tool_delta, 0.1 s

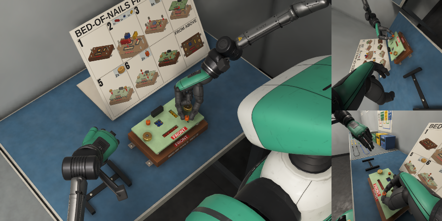R 44 1071 796, -6 82 -57, -100 -2 8, 2, tips 15 34 124, 16 57 125, 7 45 63, -10 42 56, -22 42 51. L -183 1015 630, -33 90 29, -55 7 -83, 46, tips 15 -17 124, 24 -78 126, 6 -78 126, -10 -40 66, -22 -39 60. Camera 1156, -1 80 61, 100 1 0

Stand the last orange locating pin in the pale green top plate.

R499499500500500500498t501510497i502490497m500500500r500500501l501500500 L500500500t500501500i500500500m500500500r500500500l500500500
